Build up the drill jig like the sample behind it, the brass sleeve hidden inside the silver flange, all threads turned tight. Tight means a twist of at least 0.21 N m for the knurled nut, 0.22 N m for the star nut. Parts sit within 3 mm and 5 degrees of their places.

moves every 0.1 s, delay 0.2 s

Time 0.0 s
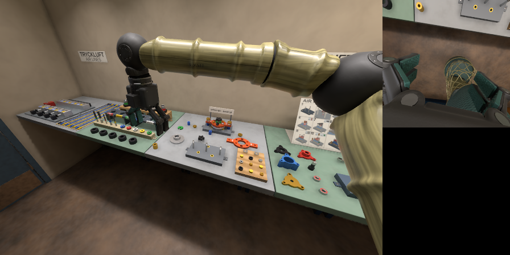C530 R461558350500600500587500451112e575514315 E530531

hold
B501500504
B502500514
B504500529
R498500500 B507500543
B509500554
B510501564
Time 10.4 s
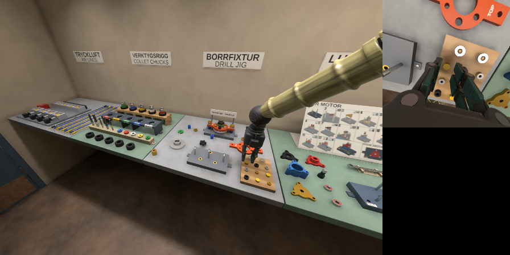C530 R570616376500600500594500466030e607477295 E498531

R500513499500500500491e498504508
R500509500e498503506
R499505500e499502504
R499501500e500500501
hold
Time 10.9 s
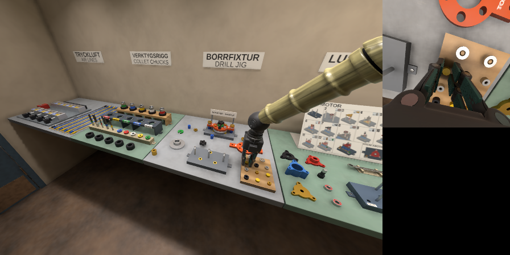C530 R570623376500600500594500466021e606479299 E498531

R500499500500500500489
R500500500
hold
hold
R500500500500500499496
R500500500500500499505
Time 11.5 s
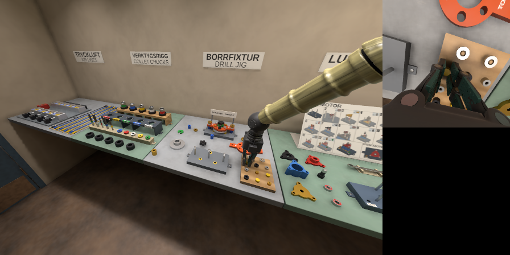C530 R570623376500600500594500466014e606479300 E498531

hold
hold
hold
hold
R499489500
R497477500e505494485
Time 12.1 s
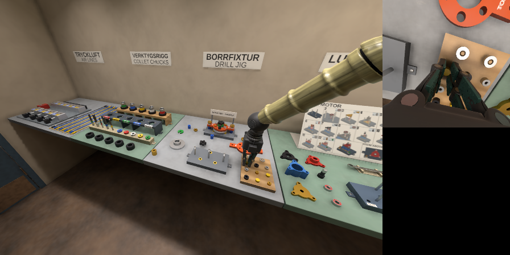C530 R570623376500600500594500466014e605479300 E498531

R488466500
R477462500
R463468501500500500500
R453478501e476489502
R448485501e473492507
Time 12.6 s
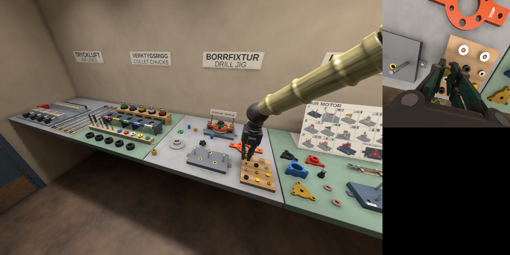C530 R565610376500600500594500466014e604475293 E498531

R447488501e471493509
R447494501e468495512
R450503501e468498515
R466523501e474505521
R483539500e481511527
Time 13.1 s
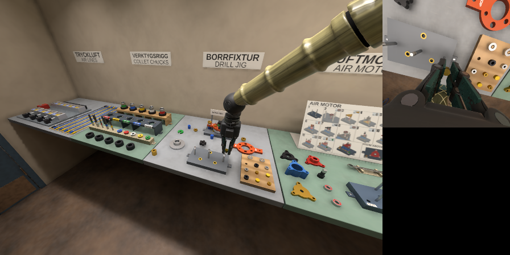C530 R538602376501600500594499466014e588470296 E498531

R495539500
R500528500
R500513499
R500504499
hold
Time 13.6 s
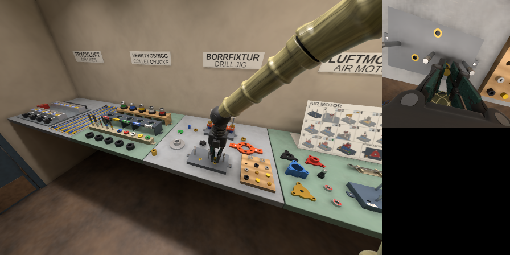C530 R529617376500600500594500466014e577474307 E498531

R500500500
hold
R500503500
R500508499
R500511499
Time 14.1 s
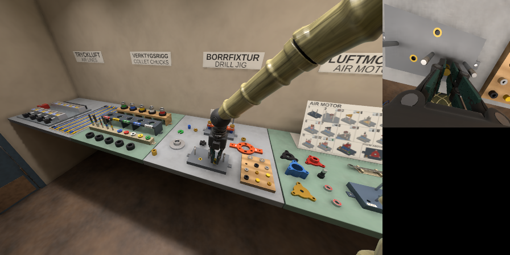C530 R529619376500600500594500466014e577474309 E498531

R500510500
R500506500
hold
hold
R500502500500500500510
R500502500500500500506
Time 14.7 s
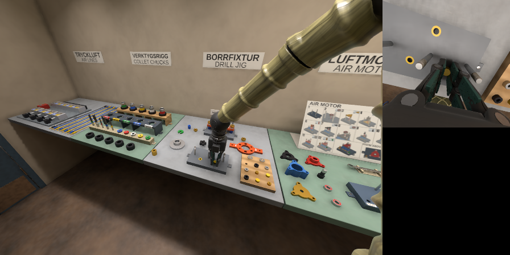C530 R529622376500600500594500466014e575476311 E498531

hold
hold
hold
hold
R500496500
R500487500
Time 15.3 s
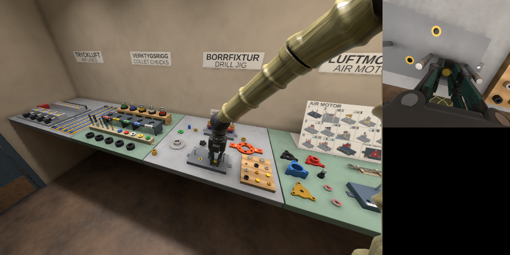C530 R529622376500600500594500466020e575476311 E498531

R500473500e511492484
R500460499e515489477
R508460494
R522470486
R534486479
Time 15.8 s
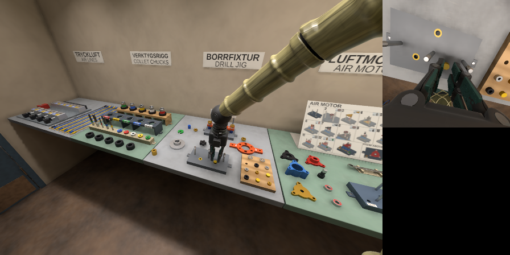C530 R529612376500600500594500466020e579472304 E498531

R540500476e531496475
R541509475499500500510e530500479
R541512474e527500479
R541512473e525500478
R541511474e525500477
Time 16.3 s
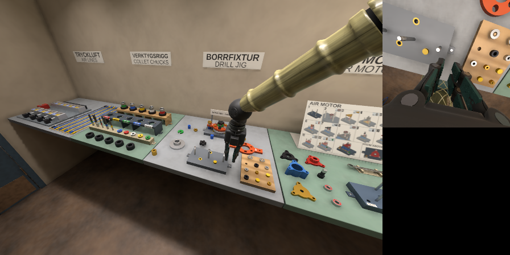C530 R546606365499600500594501466025e594468289 E498531

R540512475e523501479
R539514476e521502481
R531516481500500499500e514503488
R518517488e505503500
R507513495
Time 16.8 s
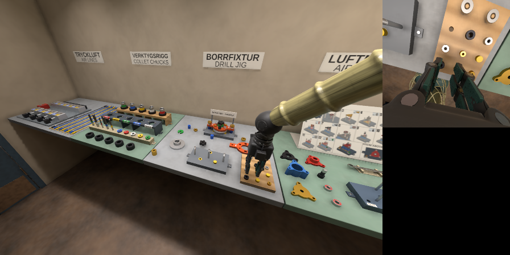C530 R568613352499600500594501466030e608469278 E498531

R501506499
hold
hold
hold
R500507500
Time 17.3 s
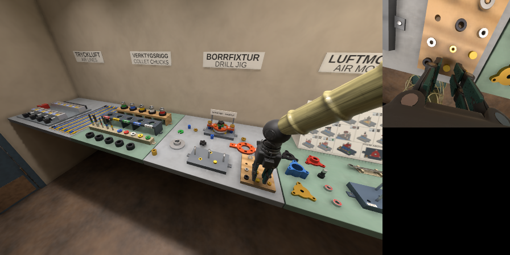C530 R573618349500600500594500466030e610470278 E498531

R500514500500500500491
R500513500
R500506500
hold
hold
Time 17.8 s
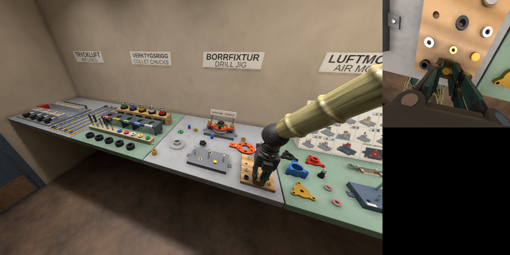C530 R573622349500600500594500466021e608471282 E498531

R499500500500500500489
hold
hold
hold
R500500500500500500496
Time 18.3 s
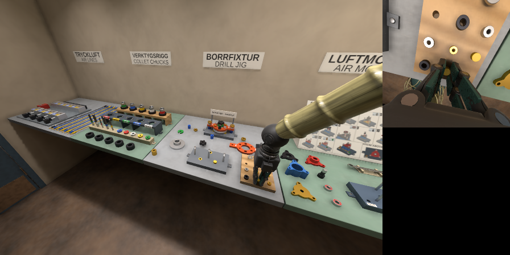C530 R573623349500600500594500466014e608471282 E498531

R500500500500500500505
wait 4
R499489500
R496478502
R483473509e498495490
R468475517e488496503
R458481524e478496516
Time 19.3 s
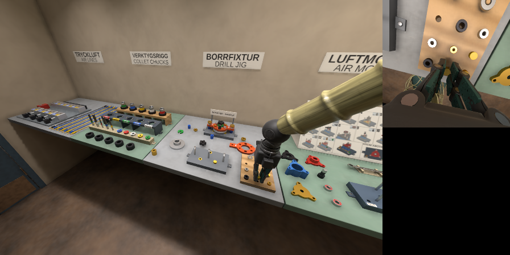C530 R572617350500600500594500466014e608470279 E498531

R454488525e474498524
R453491525e472500527
R452492526e471501526
R452492527e471502525
R452492526e471503524
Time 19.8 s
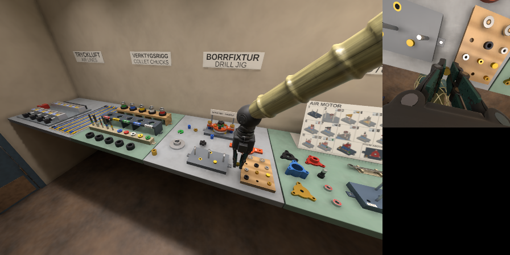C530 R549608362501600500594499466014e596468287 E498531

R453492526e471504523
R453492526e470505523
R452494526e469506524
R454500525e468508525
R465517520e471513527
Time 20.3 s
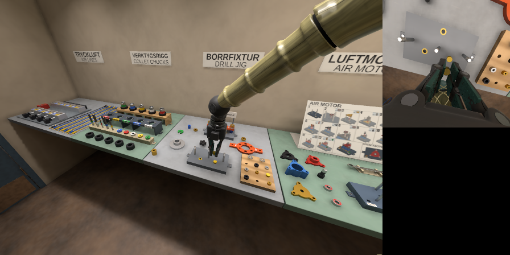C530 R523604375500600499594499466014e579469300 E498531

R477533513e476516528
R490535506e484514523
R498527501e491509515
R501514499e497505507
Re500502501
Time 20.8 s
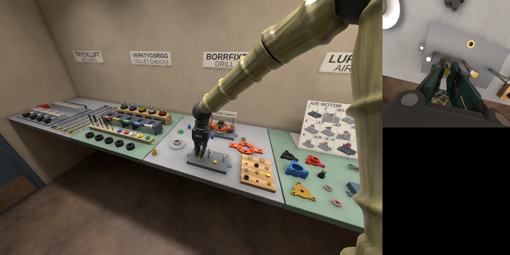C530 R510617383500600499594500466014e564477315 E498531

hold
hold
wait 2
R500504500
R499508500
R499510500
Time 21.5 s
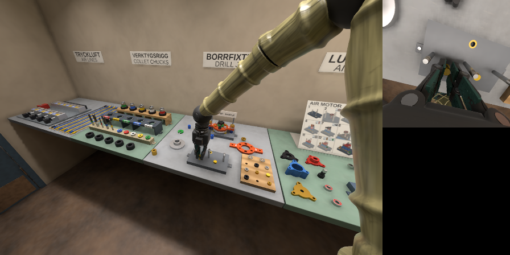C530 R510618383500600500594500466014e564477315 E498531

R499509500
R500505500
R500502500
hold
hold
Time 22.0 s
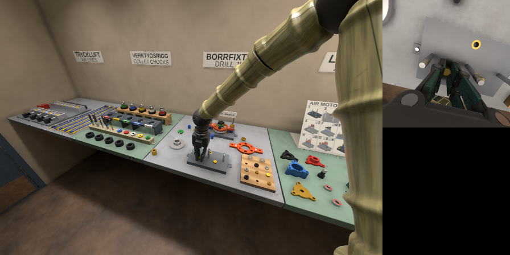C530 R510622383500600500594500466014e562479317 E498531

R500502500500500500510
R500502500500500500506
hold
R500500500
R500494500
R500483500
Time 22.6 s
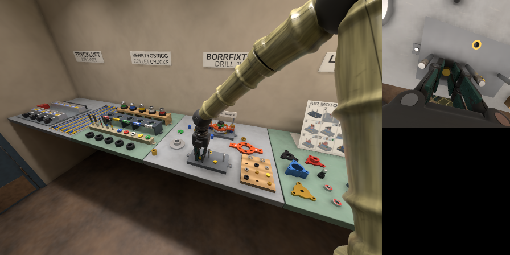C530 R510622383500600500594500466020e562479318 E498531

R501469500e511488485
R503456499e516485478
R514457494e523484473
R532471488e531487473
R546488484500500500510e537491475
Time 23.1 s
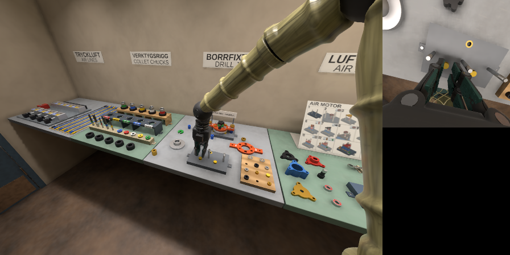C530 R510610383500600500594500466020e567474311 E498531

R551500482e537495478
R552505482e536498479
R551506481e535499479
R552506481e534500479
R553507481e533501478
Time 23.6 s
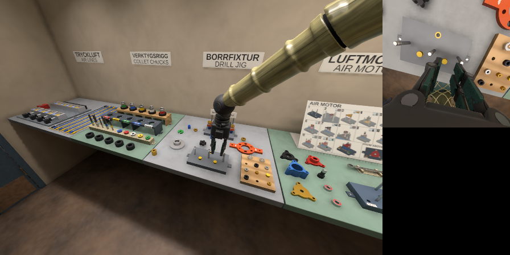C530 R533603375499600500594501466030e585470298 E498531

R552507481e533502477
R552506482e532503476
R552506482e531504475
R552507481e531505474
R551509482e529507476
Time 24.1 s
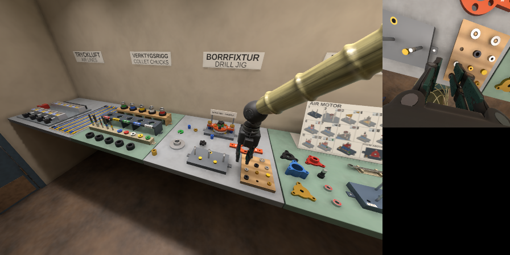C530 R561607365499600501594501466030e605471285 E498531

R549513483e526508480
R538518487e518508490
R521521493e507506504
R507517498
R501508500
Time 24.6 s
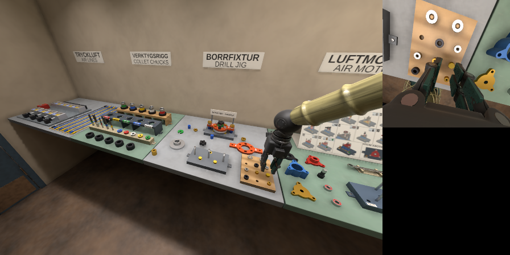C530 R587614356499600500594501466030e621476275 E498531

hold
hold
R499500500
hold
R499500500
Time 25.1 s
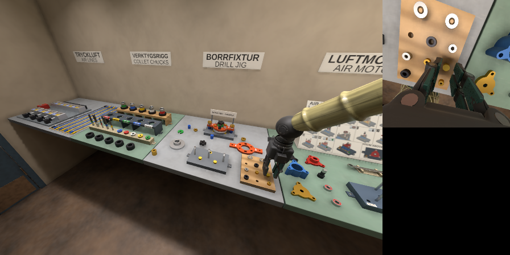C530 R589618356500600500594500466030e621476276 E498531

hold
hold
R500508501
R500514501500500500491
R500513500
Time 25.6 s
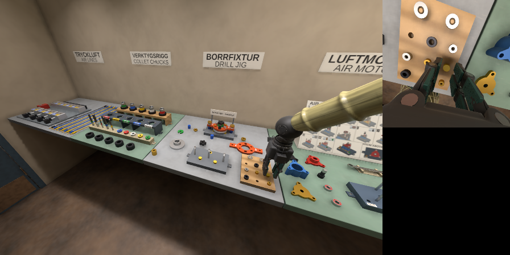C530 R588618356500600500594500466030e620476276 E498531

R499506499
R499501499
hold
R500500501500500500489
hold
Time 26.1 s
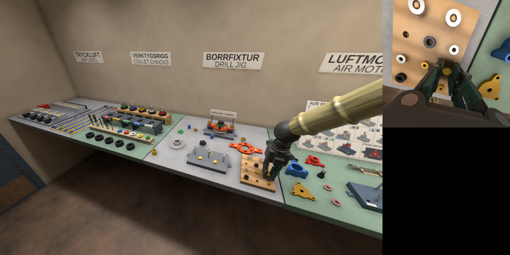C530 R588623356500600500594500466021e619477281 E498531

hold
hold
R499500500500500500496
R500500500500500500505
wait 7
R500499499
hold
hold
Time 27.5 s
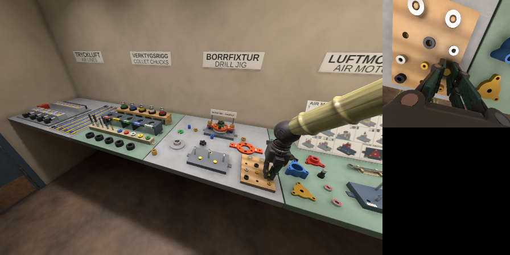C530 R589623356500600500594500466014e620477281 E498531

hold
R498489501e502498492
R494478503e501496487
R480474512e492494498
R465477522e481494513
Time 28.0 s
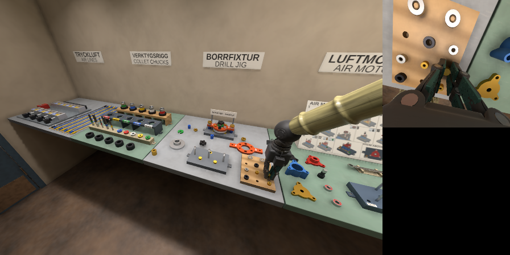C530 R588620356500600500594500466014e620476277 E498531

R456483529e474495524
R454487530e473497528
R454489530e472499529
R453489530e472500528
R452490530e471502528
